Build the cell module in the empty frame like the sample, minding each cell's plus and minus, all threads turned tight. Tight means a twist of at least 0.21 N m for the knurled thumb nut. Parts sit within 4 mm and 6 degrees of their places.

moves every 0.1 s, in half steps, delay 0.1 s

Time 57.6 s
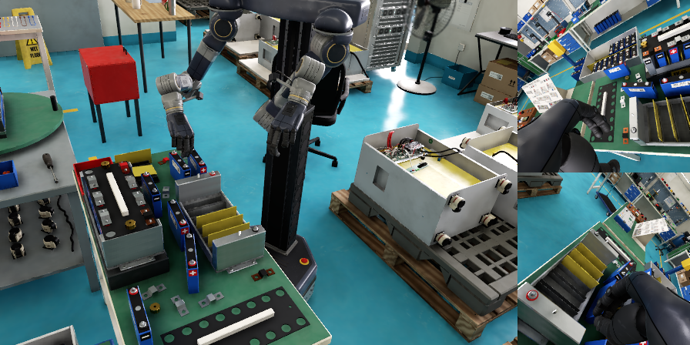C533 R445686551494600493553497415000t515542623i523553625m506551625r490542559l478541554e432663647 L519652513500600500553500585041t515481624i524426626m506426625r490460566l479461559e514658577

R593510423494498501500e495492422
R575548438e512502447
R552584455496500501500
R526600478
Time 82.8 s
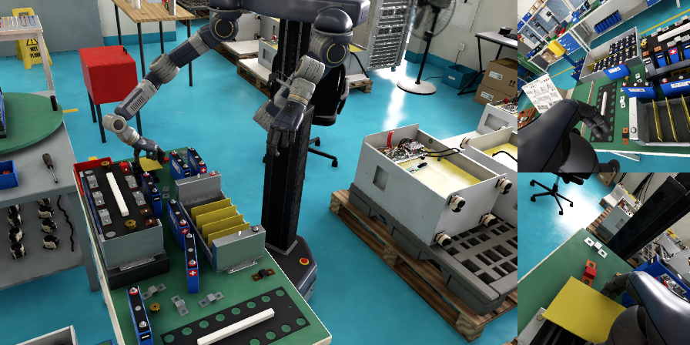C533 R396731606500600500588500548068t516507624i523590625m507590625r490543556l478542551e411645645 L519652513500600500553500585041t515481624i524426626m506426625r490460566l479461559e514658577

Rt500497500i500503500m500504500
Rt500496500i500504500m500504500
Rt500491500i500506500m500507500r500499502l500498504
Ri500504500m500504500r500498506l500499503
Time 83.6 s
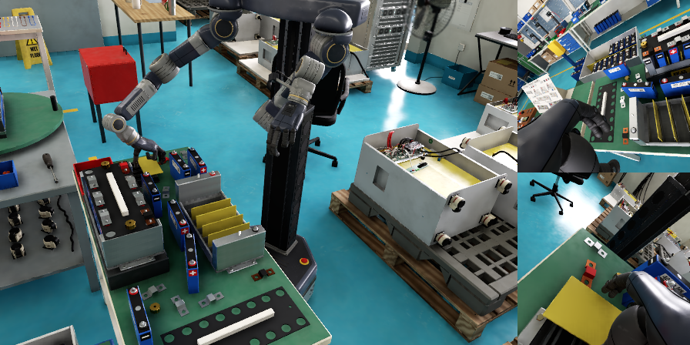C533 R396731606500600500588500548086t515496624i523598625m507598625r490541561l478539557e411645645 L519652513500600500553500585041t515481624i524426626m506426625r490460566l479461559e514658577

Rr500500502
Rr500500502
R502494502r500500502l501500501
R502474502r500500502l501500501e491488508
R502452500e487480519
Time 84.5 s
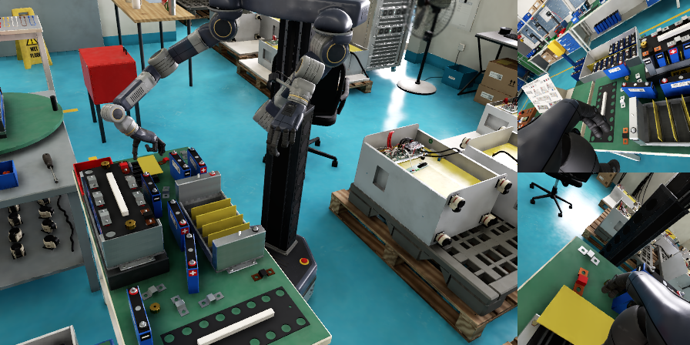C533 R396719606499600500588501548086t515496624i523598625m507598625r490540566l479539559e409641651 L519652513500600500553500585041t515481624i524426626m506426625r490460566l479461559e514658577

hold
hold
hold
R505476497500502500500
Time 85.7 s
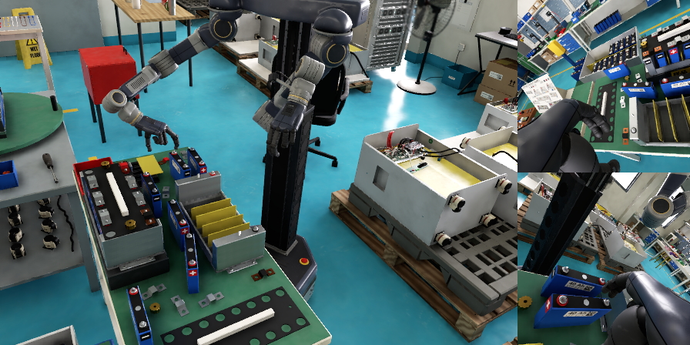C533 R421697581523597498597477490086t515496624i523598625m507598625r490540566l479539559e411644650 L519652513500600500553500585041t515481624i524426626m506426625r490460566l479461559e514658577

R586464420493560477500e552558516
R584464420491558477500
R584466420488558480500
R585466422486558482500
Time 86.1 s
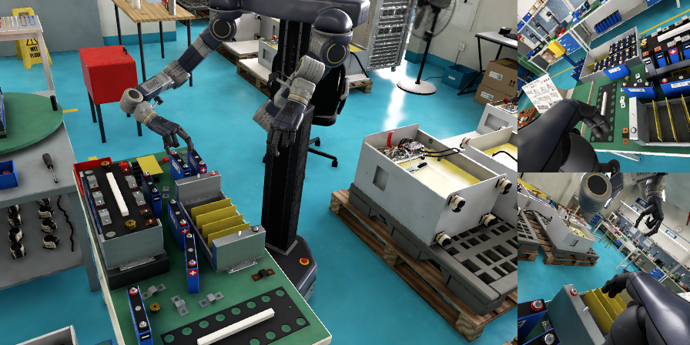C533 R440689563534592480578460452086t515496624i523598625m507598625r490540566l479539559e424657654 L519652513500600500553500585041t515481624i524426626m506426625r490460566l479461559e514658577

R580468429484554483500e591554515
R563472445487542488500
R543480461491530494500
R522490479493516495500
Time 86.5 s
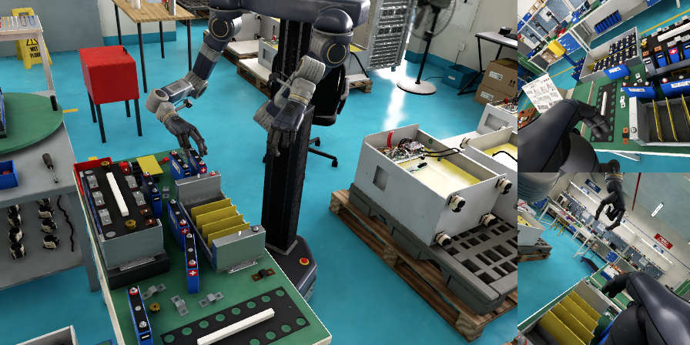C533 R454683549533586461555449434086t515496624i523598625m507598625r490540566l479539559e441666657 L520652513500600500553500585041t515481624i524426626m506426625r490460566l479461559e514658577

hold
hold
hold
hold
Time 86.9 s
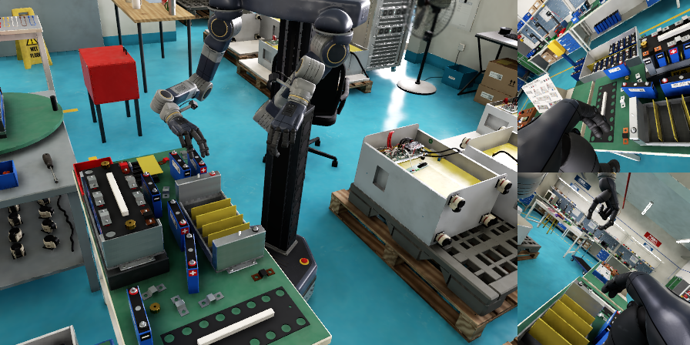C533 R454683548533585459553447434086t515496624i523598625m507598625r490540566l479539559e443667657 L519652513500600500553500585041t515481624i524426626m506426625r490460566l479461559e514658577

hold
R505500503
hold
hold
R500500502
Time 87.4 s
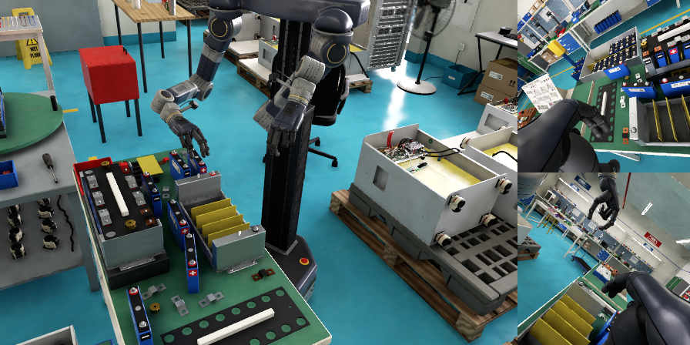C533 R454683549533585459553447434086t515496624i523598625m507598625r490540566l479539559e443667657 L519652513500600500553500585041t515481624i524426626m506426625r490460566l479461559e514658577

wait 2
B500500498
B500500492
B500500482
B500500473
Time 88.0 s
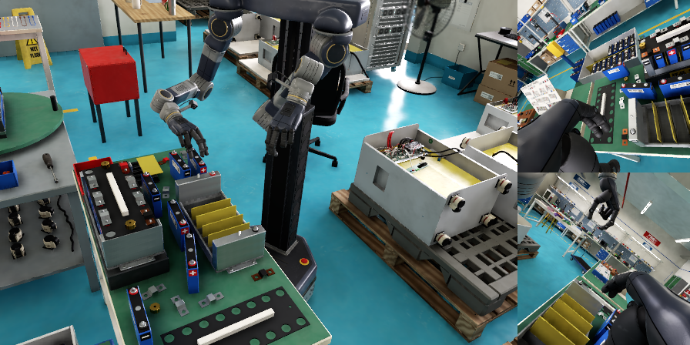C533 R452683550532585458552447433086t515496624i523598625m507598625r490540566l479539559e444667659 L516652513500600500555500583041t515481624i524426626m506426625r490460566l479461559e513658577

B500500464
B500500456
B500499449
B500499443
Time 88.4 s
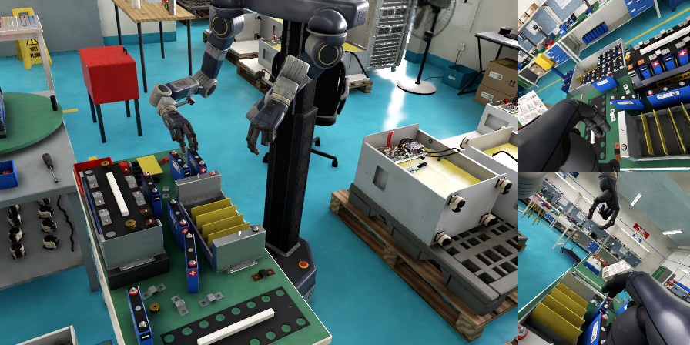C533 R442683561526585454542447426086t515496624i523598625m507598625r490540566l479539559e448667669 L501652515500600500566500575041t515481624i524426626m506426625r490460566l479461559e506658580

B500500436
B500500431
B500500427
B499499424
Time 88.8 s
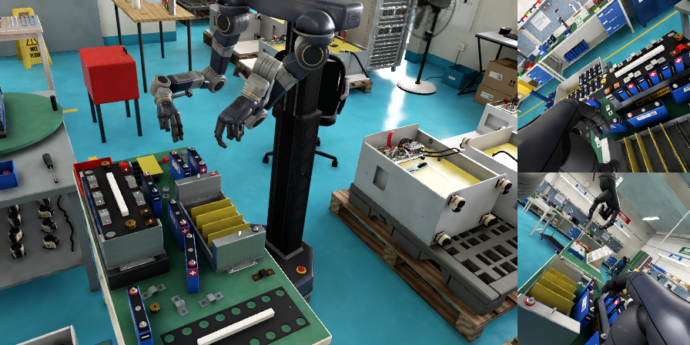C533 R431683577518585450528447420086t515496624i523598625m507598625r490540566l479539559e455667681 L480652522500600500578500562041t515481624i524426626m506426625r490460566l479461559e498658583

B499499422
B500500421
B500500421
B500499422
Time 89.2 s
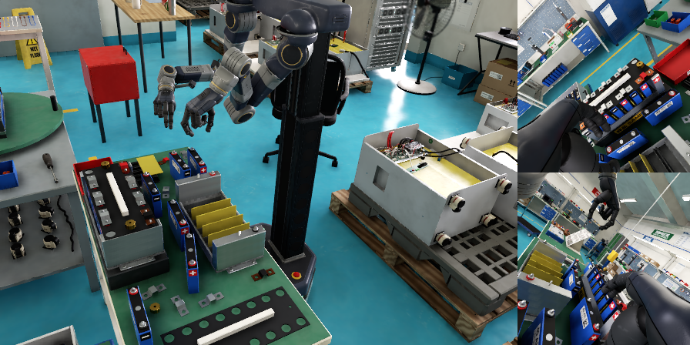C533 R420683605504585447505447415086t515496624i523598625m507598625r490540566l479539559e473667700 L452652539500600500592500538041t515481624i524426626m506426625r490460566l479461559e485658594

B500499425
B500500428
B500500432
B500500438
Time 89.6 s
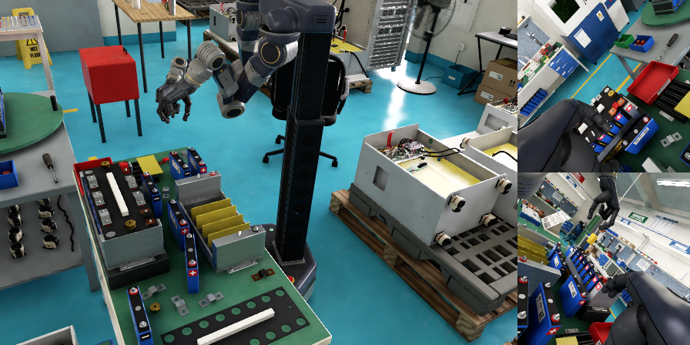C533 R416683630492585448486447416086t515496624i523598625m507598625r490540566l479539559e490667710 L433652558500600500599500517041t515481624i524426626m506426625r490460566l479461559e478658604

B500500444
B500500451
B500499459
B500499467
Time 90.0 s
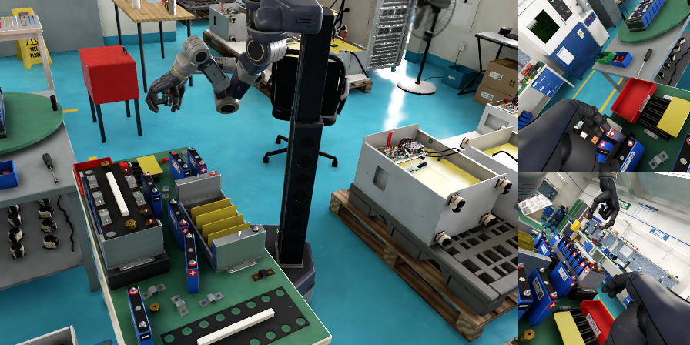C533 R418683647484585450473447419086t515496624i523598625m507598625r490540566l479539559e502667715 L423652573500600500600500501041t515481624i524426626m506426625r490460566l479461559e474658612

B500500475
B500500484
hold
hold
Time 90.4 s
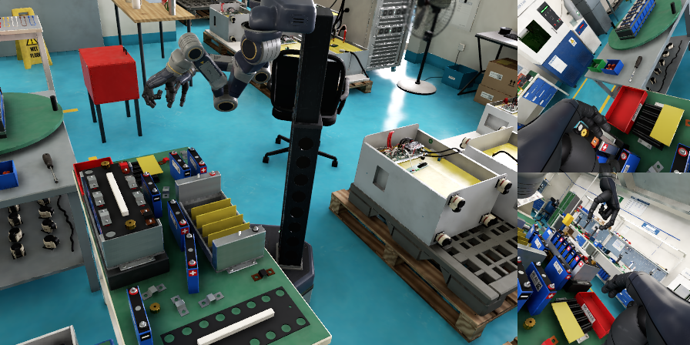C533 R419683653481585451469447421086t515496624i523598625m507598625r490540566l479539559e507667716 L420652579500600500600500496041t515481624i524426626m506426625r490460566l479461559e473658615

hold
hold
hold
hold
Re500510478
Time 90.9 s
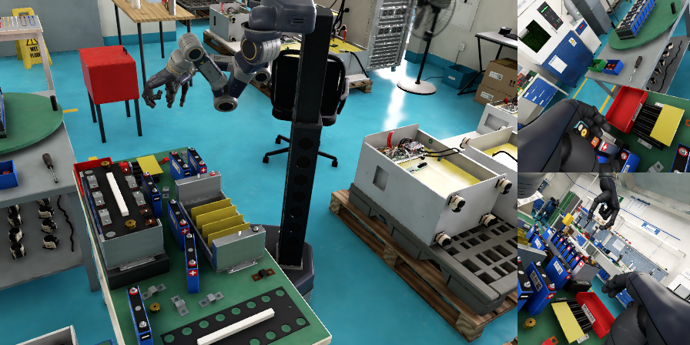C533 R419683652481585451469447421086t515496624i523598625m507598625r490540566l479539559e507667716 L420652578500600500600500496041t515481624i524426626m506426625r490460566l479461559e473658615

Re501518455
Re500520447
Re498516449
Re497512456
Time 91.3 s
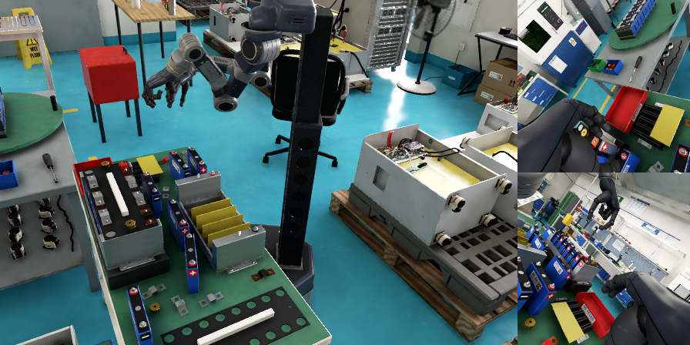C533 R419683652481585451469447421086t515496624i523598625m507598625r490540566l479539559e507671705 L420652578500600500600500496041t515481624i524426626m506426625r490460566l479461559e473658615

Re497508462
Re495506466
R502500498t500503500i501497500m499497500e496506470
R499512486498506500500t500511500i501488500m499489500e506506460
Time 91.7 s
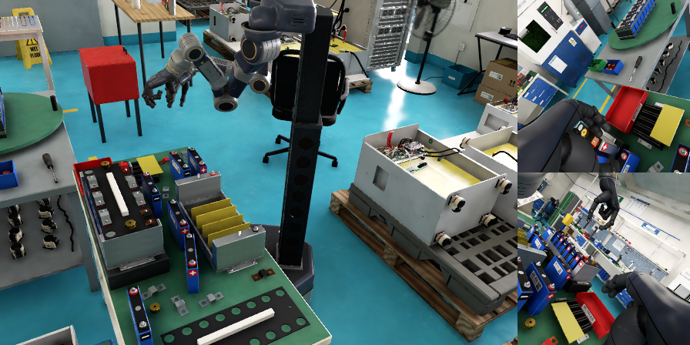C533 R418683652481585451469447421085t515497624i523597625m507597625r490540566l479539559e507673697 L420652578500600500600500496041t515481624i524426626m506426625r490460566l479461559e473658615

R497526472496514503500t500512500i500487500m500488500
R495544454493522505500t500512500i500487500m500488500
R492558440489528506500t500512500i500487500m500488500
R491564433489530506500t500511500i500488500m500488500
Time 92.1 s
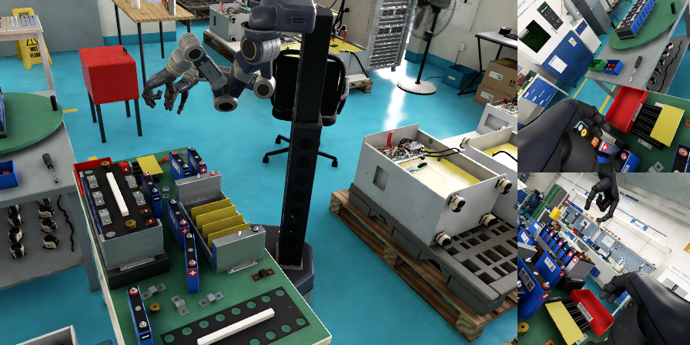C533 R416693643471581449459442430055t515511624i524581625m506583625r490540566l479539559e514673679 L420652578500600500600500496041t515481624i524426626m506426625r490460566l479461559e473658615

R488564431491532508500t500510500i500488500m500488500
R489566433491532508500t500509500i500488500m500488500
R489566433492532510500t500509500i500495500m500490500
R489564433492532510500t500509500i500495500m500495500e512478435
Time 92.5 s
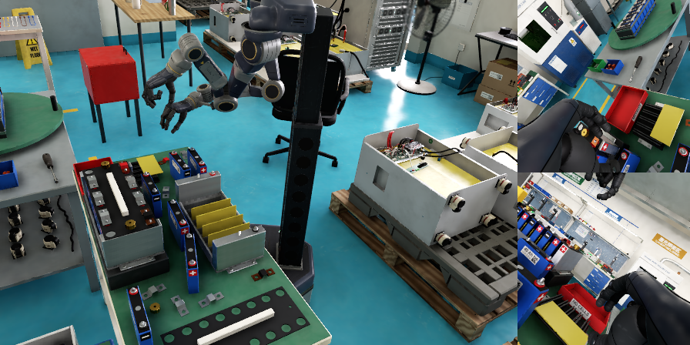C533 R413706630457576452449435444031t515522624i524567625m506569625r490540566l479539559e521670666 L420652578500600500600500496041t515481624i524426626m506426625r490460566l479461559e473658615

R491566433492532510500t500504500m500497500e496474427
R491570434492530512500t500501500i500499500m500499500e472468422
R492572438494528511500t500503499i500497499m500496499
R491560455498522509500t500501500i500499500m500499500
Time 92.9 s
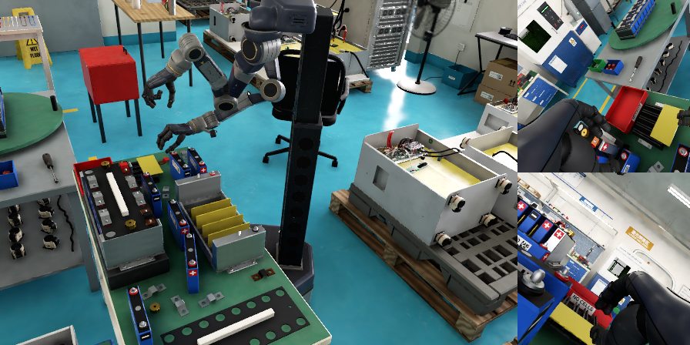C533 R410721615441569459442428462022t515527624i524565625m506565625r490540566l479539559e519664650 L420652578500600500600500496041t515481624i524426626m506426625r490460566l479461559e473658615

R495548474499514504500t500503500i500499500m500499500
R500528490t501506498i499497499m500498499r500500498l500500498
R504510497500500502500t500501500i500501500m500501500r500500501l500500501
R504500501t500499500r500500501l500500501
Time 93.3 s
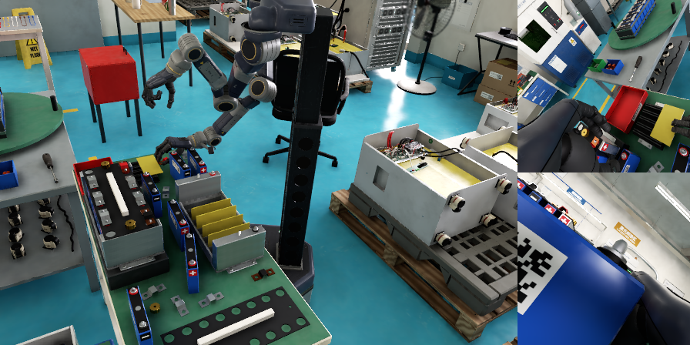C533 R409730610435567464441426468014t516533623i523562624m506562624r490540565l479539559e508661643 L420652578500600500600500496041t515481624i524426626m506426625r490460566l479461559e473658615

Rl500500501
hold
hold
R500500502
R501500504
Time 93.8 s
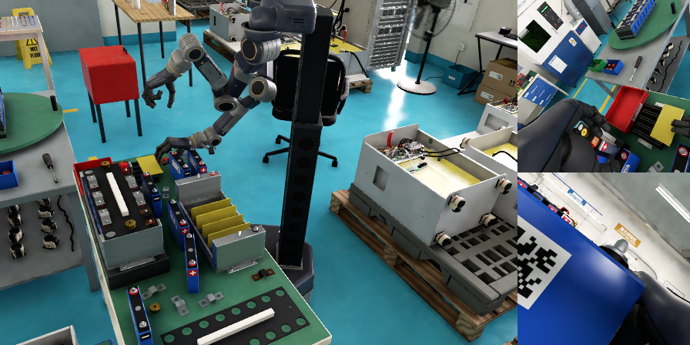C533 R409730610435567464442426467019t515530624i524564625m506564625r490540566l478539560e508661643 L420652578500600500600500496041t515481624i524426626m506426625r490460566l479461559e473658615

hold
hold
L509498486500508500500
L514498467500516500500e460478504
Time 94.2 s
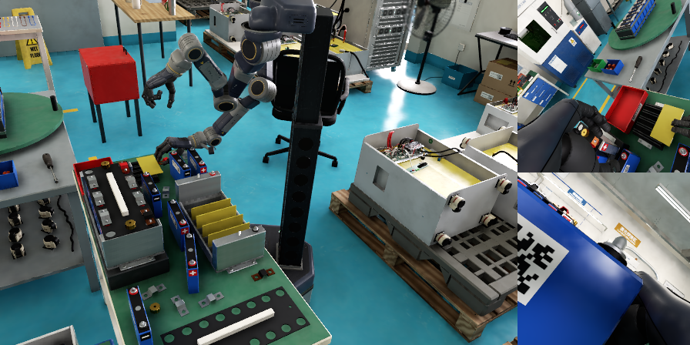C533 R409730610435567464442426467019t515530624i524564625m506564625r490540566l478539560e508661643 L420652578500600500600500495041t515481624i524426626m506426625r490460566l479461559e472658614

L517498454500520500500e429426545
L519500453500522500500e409378565
R500498502 L522500455500524500500e398354543
L526500446498530498500e390338499
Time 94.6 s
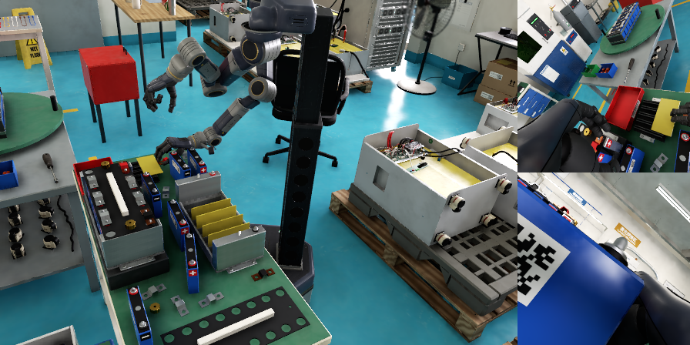C533 R409730610435567464442426467019t515530624i524564625m506564625r490540566l478539560e509661643 L423652569500600501598500482041t515481624i524426626m506426625r490460566l479461559e459643622

Re503504505 L526498444498530498500e405358464
Re510510518 L516498466498518500500e451424469
Re514516528 L508498490e488478490
Re514518532
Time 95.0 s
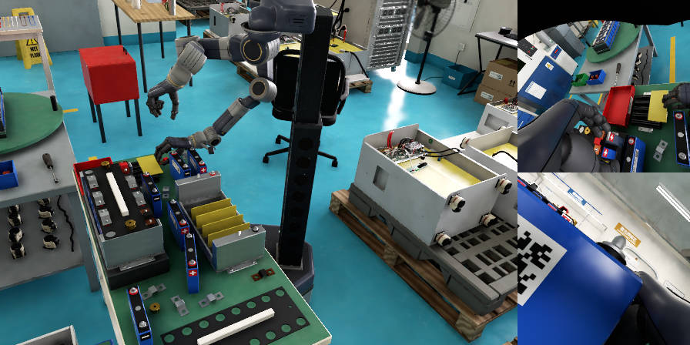C533 R409730610435567464442426467019t515530624i524564625m506564625r490540566l478539560e511663647 L427653558500600501593500464041t515481624i524426626m506426625r490460566l479461559e440615617

Re511518535
Re509516533
R502490502 L507500484500508500500e481474477
R502470500 L518500456500522500500e455430436
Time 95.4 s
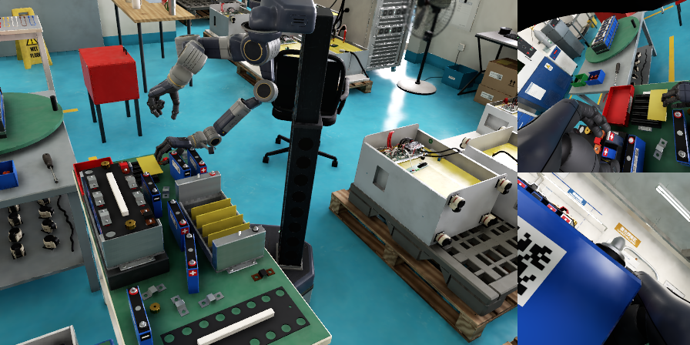C533 R409730610435567464442426467019t515530624i524564625m506564625r490540566l478539560e513667653 L428652559500600500593500463041t515481624i524426626m506426625r490460566l479461559e438613616

R502444500 L526498436500532500500e447410405
R502422500e550500517 L529498429500534500500e457418394
R502406502e552504526 L531498431500534500500e471434396
R504398507500502500500e544506538 L530498435498534500500e485450401
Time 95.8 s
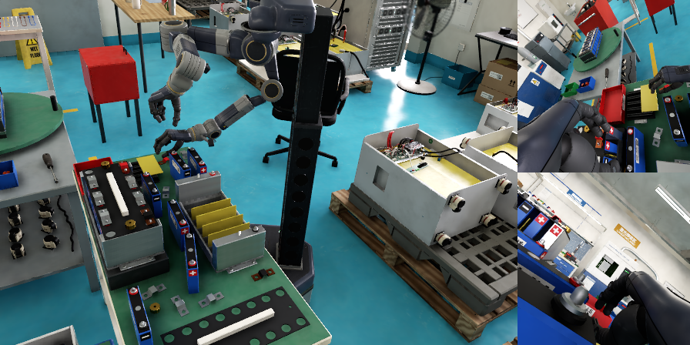C533 R409719610435567464442426467019t515530624i524564625m506564625r490540566l478539560e520666655 L432653547500600500584500445041t515481624i524426626m506426625r490460566l479461559e430599599

R504394511e533508553 L526498444498530500500e494462418
R504392511500504500500e515518575 L520498459500522500500e500468439
R504404511e495524587 L511498475500514500500e503478463
R504428507e477520582 L504498491
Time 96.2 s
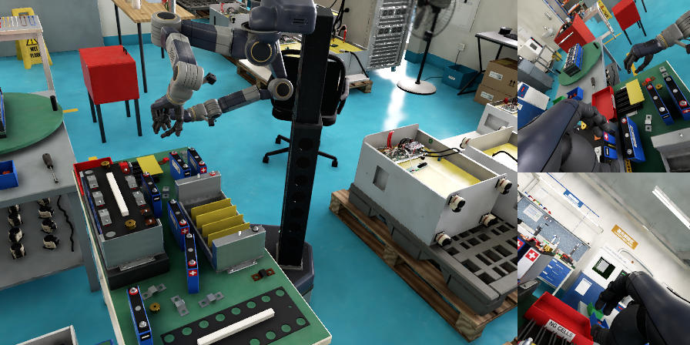C533 R409693612435567465440426468019t515530624i524564625m506564625r490540566l478539560e527670673 L438653533500600501569501428041t515481624i524426626m506426625r490460566l479461559e429588579

R504442507
R503444505500502500500 L503498504
R503442504
R505444503
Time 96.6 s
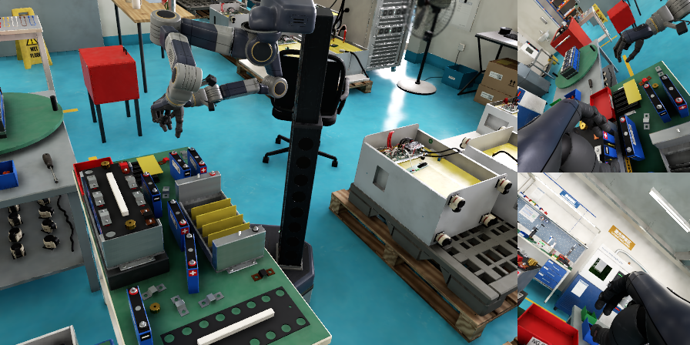C533 R409680613434567466440426469019t515530624i524564625m506564625r490540566l478539560e520673686 L438652532500600500568500427041t515481624i524426626m506426625r490460566l479461559e429588578

R506458501
R504482501
hold
hold
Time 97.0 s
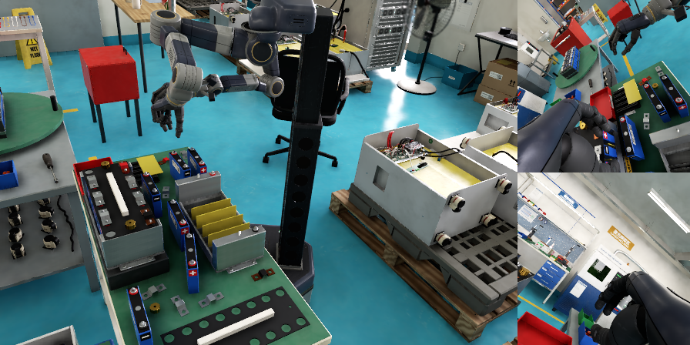C533 R409673613434568466440426469019t515530624i524564625m506564625r490540566l478539560e519673687 L438652532500600500568500427041t515481624i524426626m506426625r490460566l479461559e429588578

hold
hold
L503498504
L503498505
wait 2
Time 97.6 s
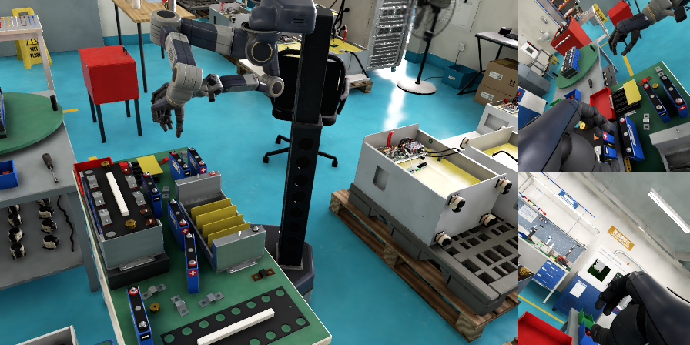C533 R409673613434567466440426469019t515530624i524564625m506564625r490540566l478539560e519673687 L438652533500600500568500427041t515481624i524426626m506426625r490460566l479461559e429588579

hold
R502498502
R502494500498500502500
R502490498499500504500 L502498502
R501486496497498507500
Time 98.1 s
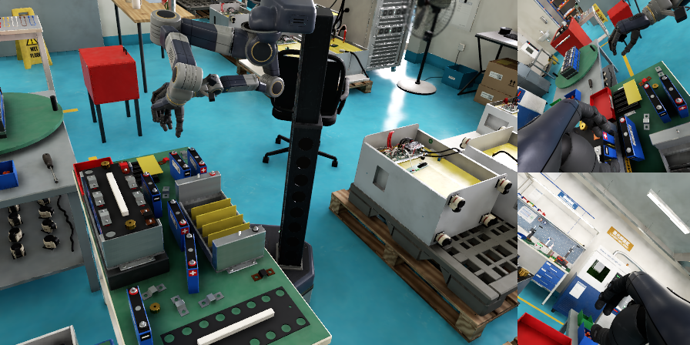C533 R409672613433566466441425469019t515530624i524564625m506564625r490540566l478539560e519673687 L438652533500600500568500427041t515481624i524426626m506426625r490460566l479461559e429588579

R503478493495496507500
R504474489496496509500
R505468485496494513500
R507464482494492513500
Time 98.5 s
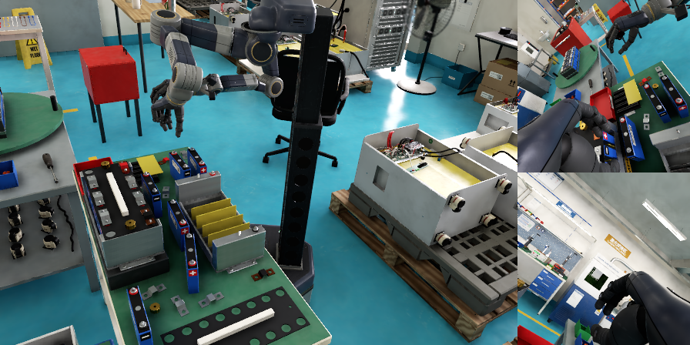C533 R409666610430560461448420470019t515530624i524564625m506564625r490540566l478539560e517673687 L438652533500600500568500427041t515481624i524426626m506426625r490460566l479461559e429588579

R510460478493490516500
R513458475493486518500
R519456470495482517500
R524456467495480517500
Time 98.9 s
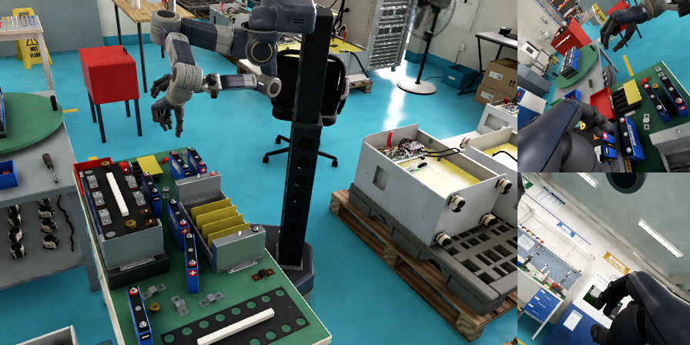C533 R411658605428551453459414469019t515530624i524564625m506564625r490540566l478539560e516673687 L438652533500600500568500427041t515481624i524426626m506426625r490460566l479461559e429588579

R531458461495478517500
R537464458497476515500
R542470457501474514500
R548476456504470511500
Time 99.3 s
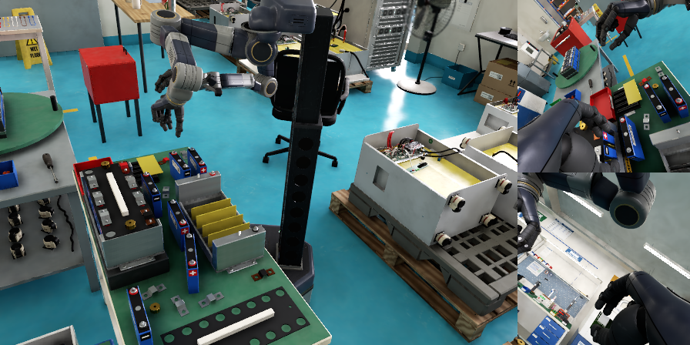C533 R420648593432540438478409465019t515530624i524564625m506564625r490540566l478539560e510674688 L438652533500600500568500427041t515481624i524426626m506426625r490460566l479461559e429588579

R553486457508468509500
R553498459513468506500
R553508461517470503500
R550520466521472502500
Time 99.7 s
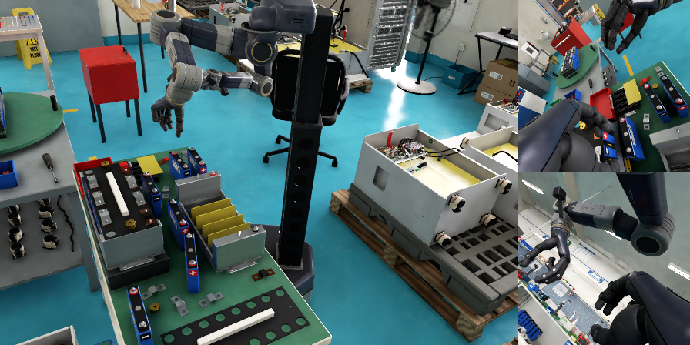C533 R431648583447544427493412453019t515530624i524564625m506564625r490540566l478539560e505674690 L438652533500600500568500427041t515481624i524426626m506426625r490460566l479461559e429588579

R548530472526476499500
R541540480529480492500e469498506
R530544488528486486500e461496510
R517542495525492483500e456494513
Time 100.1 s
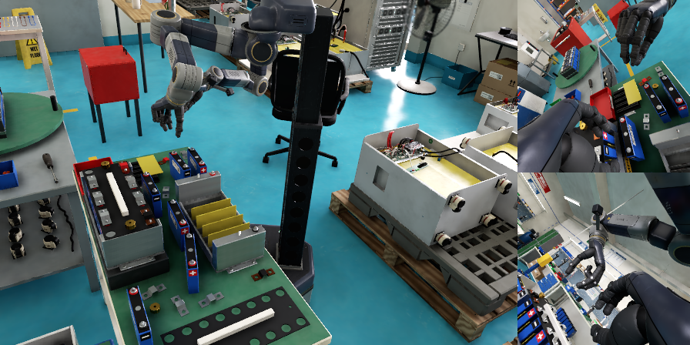C533 R441657578461561431497424435019t515530624i524564625m506564625r490540566l478539560e499673691 L438652533500600500568500427041t515481624i524426626m506426625r490460566l479461559e429588579

R510542500523498481500e454492515
R504544507523506481500e455490519
R497542515523510481500e457488519
R490540520521514484500e457486519
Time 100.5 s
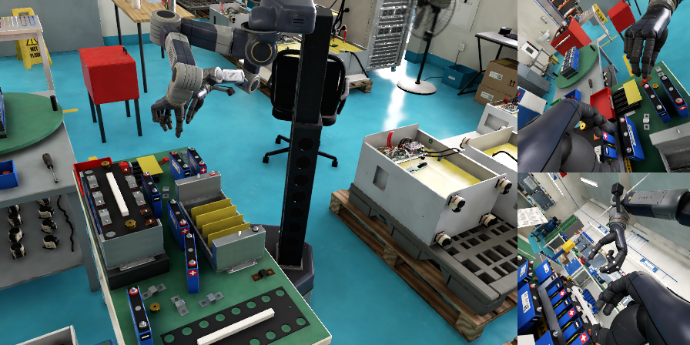C533 R441668579469577444486438423019t515530624i524564625m506564625r490540566l478539560e490671694 L438652533500600500568500427041t515481624i524426626m506426625r490460566l479461559e429588579

R484540523520520486500e458484523
R477538529516524489500e460484522
R470534534512528489500e462482524
R467528537511530492500e462480524
